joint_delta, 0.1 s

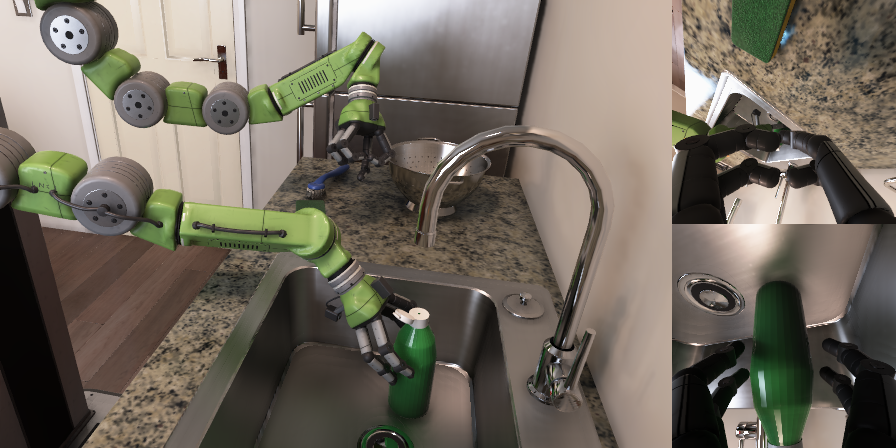R joints -16 31 33 19 136 52 122, 792 -85 110, 70 -17 -69, 26 97 3, 86, tips 18 -52 147, 18 51 147, -18 51 147, -18 -51 147. L joints 14 40 34 46 103 -153 -69, 658 196 304, 11 -55 -83, 76 58 -29, 0, tips 0 0 147, 18 -11 108, -18 -11 108, -18 11 108. Torso joints 695. Camera 770 -736 671, -15 88 -46, 98 19 4

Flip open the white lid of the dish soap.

R500500499500500500501501t500500500i500500499m500500499r500499500 L500500500500500500500500t500501500i500500500m500500500r500500500
